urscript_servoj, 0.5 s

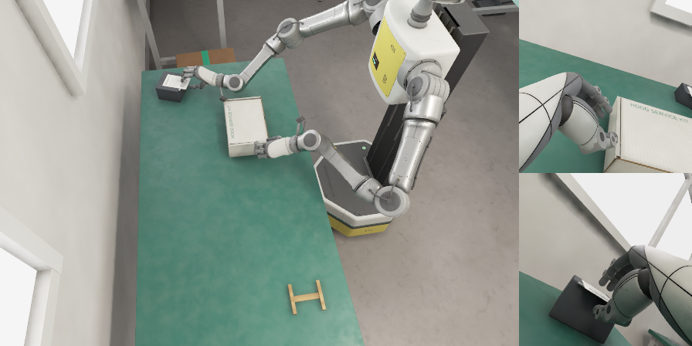R joints 54 31 -80 48 -35 -58 129, 895 -285 82, 75 -30 -59, 54 -22 81, 34, tips 14 26 134, 25 76 135, 6 76 135, -11 76 131. L joints 25 53 -51 124 5 -50 122, 612 143 126, 29 -71 -64, -92 -38 0, 34, tips 14 -26 134, 25 -75 136, 7 -76 135, -11 -76 131. Torso joints 693. Base. Camera 785 1025 1296, -10 -53 -84, -99 16 1
servoj([0.9492, 0.5435, -1.3894, 0.8312, -0.6179, -1.0066, 2.2577]) # right
rq_move(172) # right
set_thumb([0.014, 0.026, 0.134]) # right
set_index([0.025, 0.076, 0.135]) # right
set_middle([0.006, 0.076, 0.135]) # right
set_ring([-0.011, 0.076, 0.131]) # right
servoj([0.4447, 0.9337, -0.8957, 2.1579, 0.0875, -0.8715, 2.1257]) # left
rq_move(172) # left
set_thumb([0.014, -0.026, 0.134]) # left
set_index([0.025, -0.075, 0.136]) # left
set_middle([0.007, -0.076, 0.135]) # left
set_ring([-0.011, -0.076, 0.131]) # left
set_torso([0.693])
set_base([0.000, 0.000, 0.0000])

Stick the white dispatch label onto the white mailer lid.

servoj([0.9524, 0.5360, -1.3973, 0.8057, -0.6333, -1.0021, 2.2725]) # right
rq_move(196) # right
set_thumb([0.016, 0.032, 0.134]) # right
set_index([0.025, 0.072, 0.135]) # right
set_middle([0.006, 0.071, 0.135]) # right
set_ring([-0.011, 0.071, 0.131]) # right
rq_move(171) # left
set_thumb([0.015, -0.026, 0.134]) # left
set_index([0.025, -0.074, 0.136]) # left
set_middle([0.007, -0.075, 0.135]) # left
set_base([0.000, 0.000, 0.0003])
